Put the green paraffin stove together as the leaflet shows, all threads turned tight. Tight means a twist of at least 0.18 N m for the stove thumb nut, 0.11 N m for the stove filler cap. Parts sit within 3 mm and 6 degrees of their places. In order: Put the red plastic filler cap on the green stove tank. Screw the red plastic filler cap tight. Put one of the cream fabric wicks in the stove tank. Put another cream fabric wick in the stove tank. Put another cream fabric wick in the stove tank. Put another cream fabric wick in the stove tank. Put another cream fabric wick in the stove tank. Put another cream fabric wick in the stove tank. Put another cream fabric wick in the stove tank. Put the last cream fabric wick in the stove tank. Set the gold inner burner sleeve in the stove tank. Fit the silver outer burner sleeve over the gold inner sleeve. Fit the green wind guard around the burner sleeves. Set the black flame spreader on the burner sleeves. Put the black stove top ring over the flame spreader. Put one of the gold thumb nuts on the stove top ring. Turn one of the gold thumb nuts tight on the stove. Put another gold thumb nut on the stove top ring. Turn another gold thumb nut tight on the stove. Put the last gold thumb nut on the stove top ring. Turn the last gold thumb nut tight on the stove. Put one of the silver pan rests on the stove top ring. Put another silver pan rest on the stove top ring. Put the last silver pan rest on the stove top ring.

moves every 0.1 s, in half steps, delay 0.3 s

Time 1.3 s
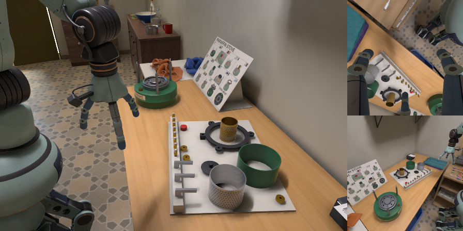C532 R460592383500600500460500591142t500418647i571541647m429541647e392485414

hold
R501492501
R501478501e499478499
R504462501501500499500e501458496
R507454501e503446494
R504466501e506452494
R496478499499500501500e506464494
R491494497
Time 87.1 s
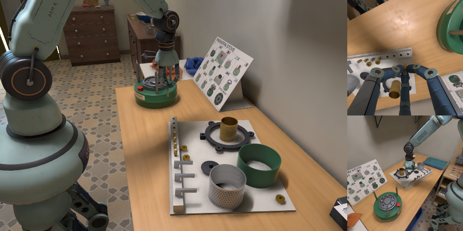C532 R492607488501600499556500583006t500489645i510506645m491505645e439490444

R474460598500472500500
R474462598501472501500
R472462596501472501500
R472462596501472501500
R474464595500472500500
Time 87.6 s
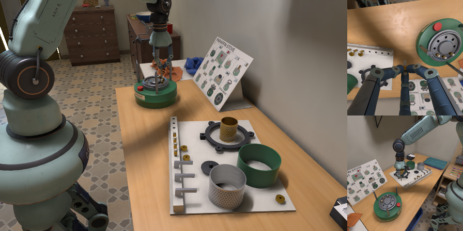C532 R485596514500600499532501595006t500489645i510506645m491505645e436493455

R473468599501472499500
R473478599503472500500
R473498599501470501500
R474524592500472500500
R478554582501476499500
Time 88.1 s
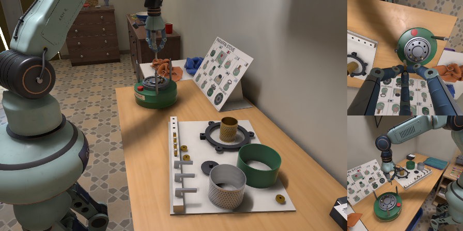C532 R478587542500600500505500600006t500489645i510506645m491505645e434503469

R484580562503482500500
R490592538501490501500
R495592520501496499500
R499580510501498499500
R500560503
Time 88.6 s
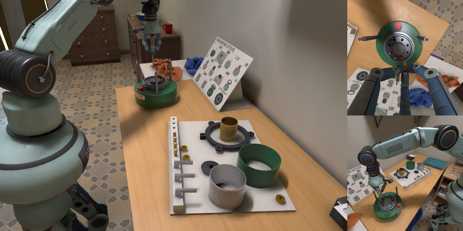C532 R473603561500600499485501599006t500489645i510506645m491505645e435522485

R501538499
hold
R500502500
hold
hold
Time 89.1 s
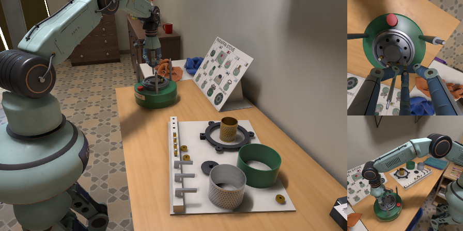C532 R473617562500600500485500599006t500489645i510506645m491505645e436528488

R501518499503500503500
R503538497506500506500
R501548499506500506500m532483473
R501546501
R500540500
R500536500
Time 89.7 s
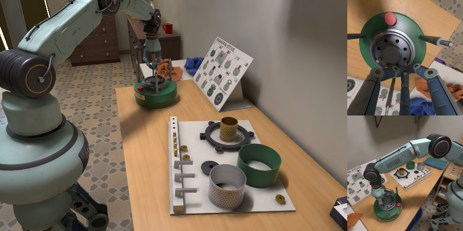C532 R473622562498600502485497599006t500489645i510506645m491505645e438529488

R500520500
hold
hold
R500500500t500518489i476484480m525486481
Rt500506497i491494495m509495495
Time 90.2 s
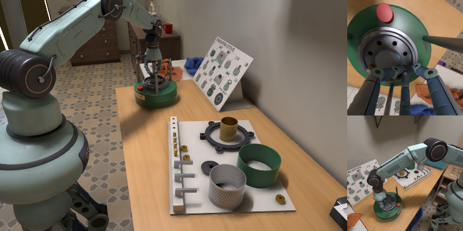C532 R473631562497600503485497599006t500489645i510506645m491505645e438533489

Rt500499500i501501500m499500500
Rt500497500i502502500m497502500
Rt500497500i503502500m497502500
hold
Rt500498500
hold
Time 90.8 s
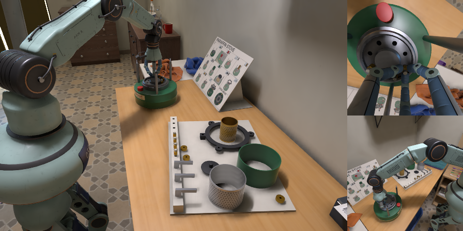C532 R473631562497600503485496599012t500486645i512507646m489507646e438533489

Rt500498500
hold
R501496499
R501478499
R501454499i501501500m497502500
R500430497t500499501i502501500
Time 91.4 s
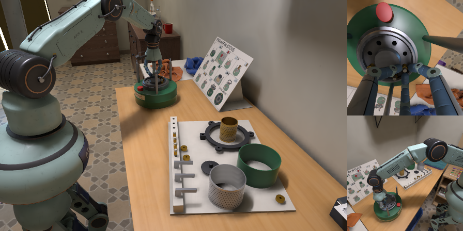C532 R473631562497600503485496599015t500484645i514508646m487507646e438533489

R501414490500502500500m497502500
R505404477500506500500t500498502i502501501m498501501
R510404462499510499500
R514420440497516500500
R521438422499522501500i501500500
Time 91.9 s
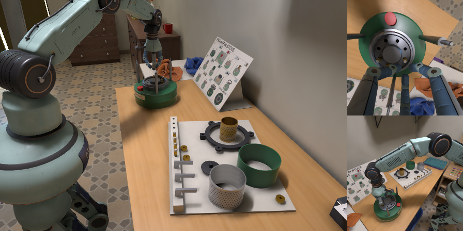C532 R473617561497600503485496599019t500482646i515509646m485509646e437525485

R525466409499524501500
R527490401497526500500
R527510398497528500500
R525522401497528500500
R526530399497528500500
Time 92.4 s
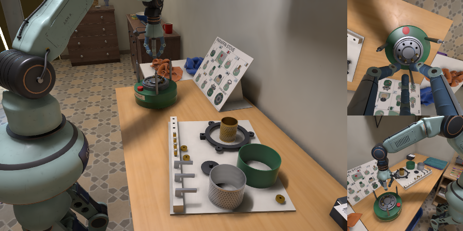C532 R478597540498600503504497600022t500481647i517509646m484510647e436502467

R526534402497526500500
R528536404499526499500
R526536402499526499500
R526536402497526500500
R526536402497526500500
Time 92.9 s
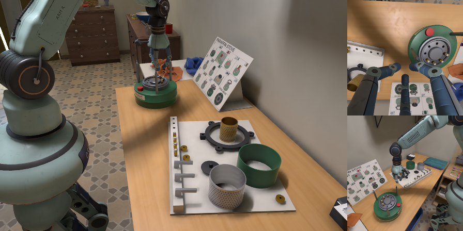C532 R484603516499600502527498596022t500481647i517509646m484510647e438495457

R526536402497526500500
R525534404499526499500
R526536402499526499500
R526536402497526500500
R526536402497526500500
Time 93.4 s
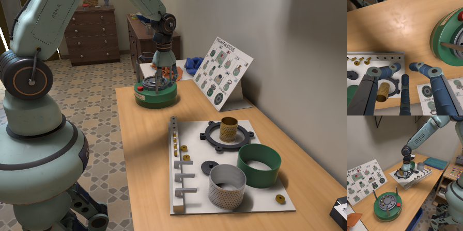C532 R491614486499600501552499585022t500481647i517509646m484510647e443492444

R526534405499526499500
R525536409499524499500
R522538421497522500500
R512540450497514500500
R504538479
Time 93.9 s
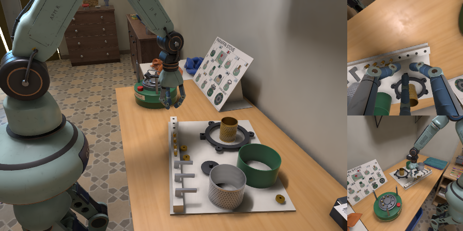C532 R498624459500600501572499570022t500481647i517509646m484510647e450493435

R501524493
R501506499500500500500
hold
hold
R496516501
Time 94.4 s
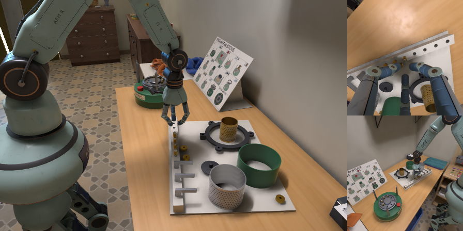C532 R500632450500600500577500563022t500481647i517509646m484510647e455497433

R494534500
R497546500
R499552501
R499546501
R500534500
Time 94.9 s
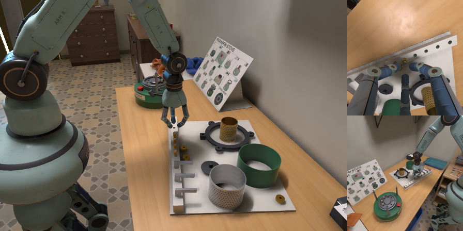C532 R499637450500600500577500563022t500481647i517509646m484510647e459500435

R500520500
hold
hold
hold
Rt500506500i496498500m505497500
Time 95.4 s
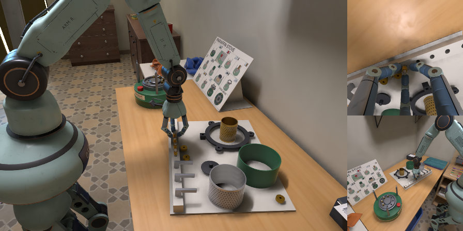C532 R499646450500600500577500563022t500481647i517509646m484510647e463506436

hold
Rt500506499i496498500
Rt500504499i496498500m504498499
Rt500505497i494497497m507496496
Rt500513493i484491490m517490489
Rt500516491i482490487m520488486
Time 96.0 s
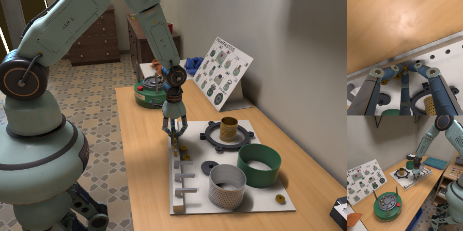C532 R499646450500600500577500563013t500487647i513508647m488507647e463506436

Rt500517491i481489487m521487485
Rt500517491i481489487m521486485
Ri480489486
hold
Ri481489487
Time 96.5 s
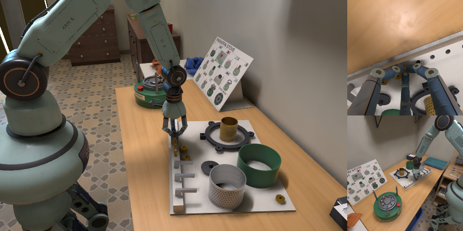C532 R499646450500600500577500563007t500489645i510506645m490507646e463506436

hold
Rt500515491i482490488m520486486
R500488500
R500468500
R500448500
R499430501
R494420514
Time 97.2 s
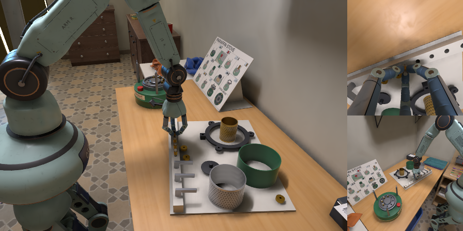C532 R499643450500600500577500563007t500489645i510506645m490507646e461503436

R486416537500498500500t500516491i481490487m521486485
R479422561500496500500t500519489i478488485m523484482
R472440582500494500500t500521487i476487482m526483479
R470454594499494501500t500522486i475486481m527482478
R470456596500492503500t500521486
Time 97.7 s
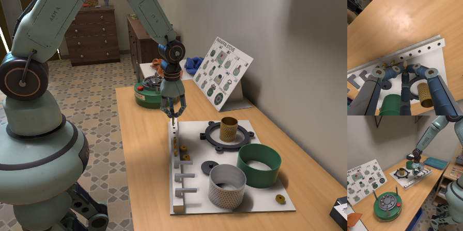C532 R497622457500600500576500565007t500489645i510506645m490507646e447491434

R470456596501492501500i475487481m526482478
R470458594501494501500
R468458595500494500500
R468458595500494500500t500522486i474486480m528481477
R468458595501494501500m528481476
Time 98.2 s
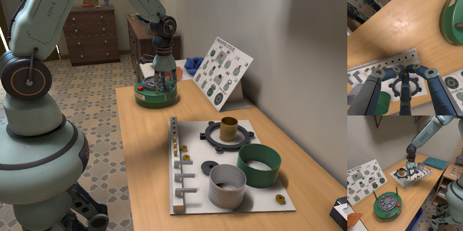C532 R490611481500600499572500569006t500490645i510506645m490506646e440489441

R468458595503492500500t500520488i476487483m525482479
R468458595503492500500t500521487i475486481m526482478
R470458594501494501500t500519489i478488484m524483481
R470458596501494501500t500518490i479489486m523484483
R470458596500494500500t500519489i478489485m524483481
